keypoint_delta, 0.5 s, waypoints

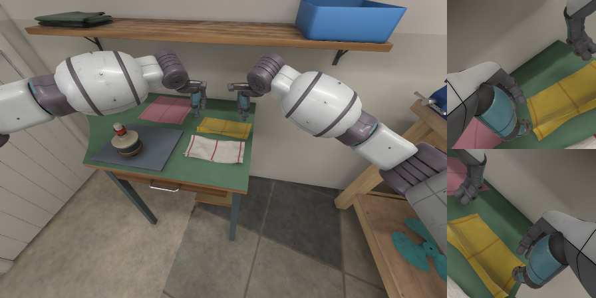R 86 396 598, -1 100 5, -10 -5 99, 25, tips 21 35 153, 30 80 155, 5 81 154. L -108 394 620, 1 100 6, -23 6 -97, 32, tips 21 -32 153, 30 -84 155, 6 -84 155. Base. Head 2 46. Camera 1240, 0 72 70, 100 0 0

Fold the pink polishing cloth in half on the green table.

R500496502504502464496499536t500481500i500520500m500519500 L500496500492502466507498533t500518500i500482500m500482500 B500500500
